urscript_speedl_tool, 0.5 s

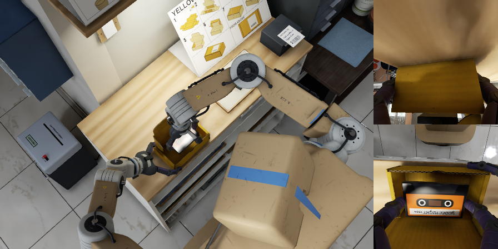R -95 1257 512, -4 100 5, -72 1 -69, 95, tips 0 -57 146, 0 54 147. L -146 1326 468, 66 62 42, -53 0 85, 103, tips 0 62 146, 0 -57 147. Base. Camera 1347, -6 91 41, 100 6 0

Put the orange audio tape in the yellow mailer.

speedl(in_tool([0.009, 0.005, 0.121, 0.00, 0.00, 0.00]), a=5) # right
rq_move(94) # right
set_thumb([0.000, 0.000, 0.000]) # right
set_index([0.000, 0.000, 0.000]) # right
speedl(in_tool([0.000, 0.000, 0.000, 0.00, 0.00, 0.00]), a=5) # left
rq_move(77) # left
set_thumb([0.000, 0.000, 0.000]) # left
set_index([0.000, 0.000, 0.000]) # left
set_base([0.000, 0.000, 0.000])
